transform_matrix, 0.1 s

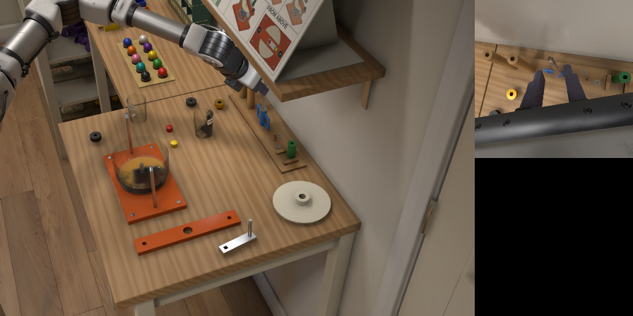R 906 83 143, 60 23 -77, 36 -93 0, 30. Base. Camera 347 -1037 1028, 30 68 -67, 92 -40 2
matrix: 0.719 0.355 0.597 0.906 0.273 -0.935 0.227 0.083 0.639 0.000 -0.769 0.143; gripper: 0.030
base: 0.000 0.000 0.000

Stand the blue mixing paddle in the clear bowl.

matrix: 0.720 0.352 0.598 0.909 0.271 -0.936 0.225 0.084 0.639 0.000 -0.769 0.139
